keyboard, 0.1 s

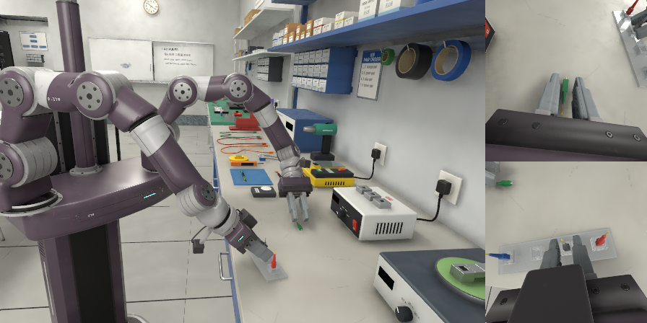R 65 412 626, 67 70 24, 34 0 -94, 22. L 185 407 802, 10 65 -75, -99 1 -12, 23. Camera 440, 1 29 96, 100 -4 0

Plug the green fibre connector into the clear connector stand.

R> x6 L> f4
